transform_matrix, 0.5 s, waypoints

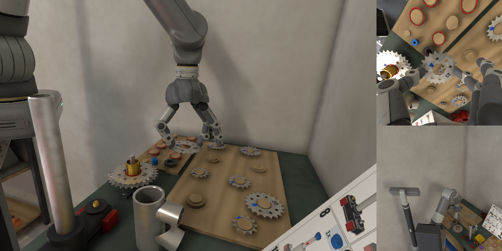R 491 -201 100, 1 -1 -100, 100 -8 1, 65, tips 0 -44 169, 30 95 176, 0 45 178, -30 95 176. Camera 259 -678 320, 42 85 -31, 90 -44 4
matrix: 0.076 0.997 0.007 0.491 0.997 -0.076 -0.006 -0.201 -0.006 0.007 -1.000 0.100; gripper: 0.065; thumb: 0.000 -0.044 0.169; index: 0.030 0.095 0.176; middle: 0.000 0.045 0.178; ring: -0.030 0.095 0.176

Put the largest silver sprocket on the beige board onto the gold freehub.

matrix: 0.168 0.986 0.000 0.350 0.986 -0.168 0.001 -0.217 0.001 0.000 -1.000 0.123; gripper: 0.050; thumb: 0.000 -0.036 0.168; middle: 0.000 0.030 0.175; ring: -0.030 0.094 0.176
